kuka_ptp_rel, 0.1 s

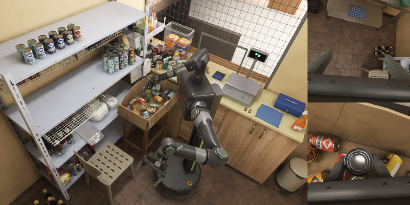R joints -27 52 85 -142 28 28, 313 -625 876, 51 -25 -82, -44 -90 0, 52. L joints 23 97 95 -100 83 60, 498 598 1379, 50 24 -83, 71 -66 24, 110. Torso joints 889. Camera 632 1118 2436, -17 -69 -70, -98 17 7

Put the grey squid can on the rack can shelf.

R: PTP_REL {A1 -1.11, A2 2.82, A3 2.82, A4 0.75, A5 1.45, A6 2.01}
R: GRIP(42.4)
L: PTP_REL {A1 -0.02, A2 -3.36, A3 -0.27, A4 -0.02, A5 -0.27, A6 -2.27}
